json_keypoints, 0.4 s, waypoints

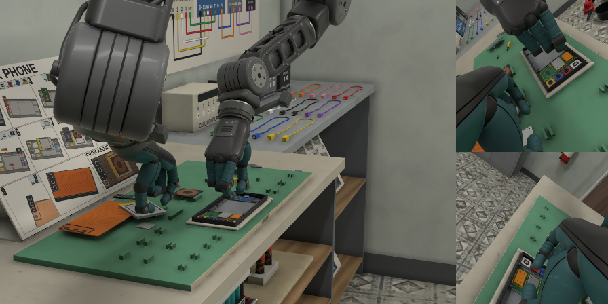R 98 -70 47, -5 0 -100, -1 100 0, 12, tips 18 28 107, 17 66 108, 6 44 73, -10 40 65. L 193 42 48, 4 0 -100, 4 100 0, 16, tips 17 -25 106, 17 -69 107, 6 -43 74, -10 -40 66. Base. Camera -336 1023 419, 37 -90 -24, -93 -38 -1
{"right": {"points": [104.1, -69.7, 167.1, 98.2, -85.6, 47.2, 98.0, -53.6, 47.2], "thumb": [17.8, 27.7, 106.8], "index": [17.5, 65.5, 108.0], "middle": [6.4, 43.7, 73.3], "ring": [-10.2, 40.0, 65.0]}, "left": {"points": [188.3, 42.1, 167.5, 193.9, 60.7, 47.7, 192.3, 24.3, 47.5], "thumb": [16.8, -24.8, 106.2], "index": [17.3, -69.3, 107.2], "middle": [6.1, -43.3, 73.9], "ring": [-10.0, -40.1, 65.8]}, "base": [0.0, 0.0, 0.000]}

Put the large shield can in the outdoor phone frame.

{"right": {"points": [103.5, -69.7, 166.9, 97.5, -85.7, 47.0, 97.2, -53.6, 47.1], "thumb": [17.7, 27.8, 106.7], "index": [17.0, 65.5, 108.0], "middle": [6.3, 43.8, 73.6], "ring": [-10.2, 40.4, 65.8]}, "left": {"points": [214.2, 37.2, 154.5, 224.7, 54.3, 34.8, 220.6, 18.2, 34.8], "thumb": [16.9, -25.4, 106.2], "index": [17.2, -69.4, 107.2], "middle": [6.2, -43.3, 74.0], "ring": [-9.9, -40.1, 65.9]}, "base": [0.0, -0.1, 0.000]}
